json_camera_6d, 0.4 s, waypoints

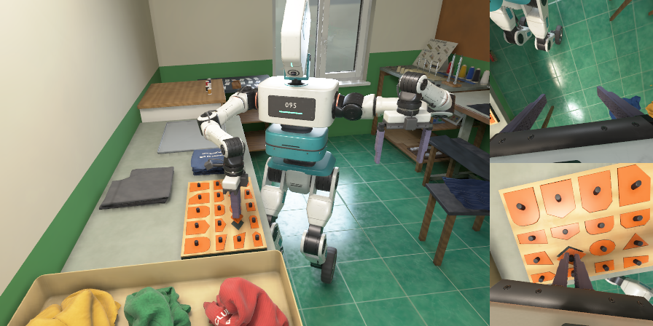R -29 179 1160, 4 89 46, 23 -46 86, 13. L 520 -13 1095, 5 89 46, 100 -2 -7, 128. Base. Camera 1529, -4 -89 -46
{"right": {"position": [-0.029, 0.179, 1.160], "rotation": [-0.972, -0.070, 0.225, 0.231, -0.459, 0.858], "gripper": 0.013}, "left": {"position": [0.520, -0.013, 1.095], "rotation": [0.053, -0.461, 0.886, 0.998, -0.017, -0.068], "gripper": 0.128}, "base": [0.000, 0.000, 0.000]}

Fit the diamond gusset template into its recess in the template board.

{"right": {"position": [-0.029, 0.185, 1.159], "rotation": [-0.972, -0.067, 0.225, 0.230, -0.454, 0.861], "gripper": 0.007}, "left": {"position": [0.520, -0.014, 1.095], "rotation": [0.056, -0.459, 0.887, 0.997, -0.014, -0.070], "gripper": 0.128}, "base": [0.000, 0.000, 0.000]}
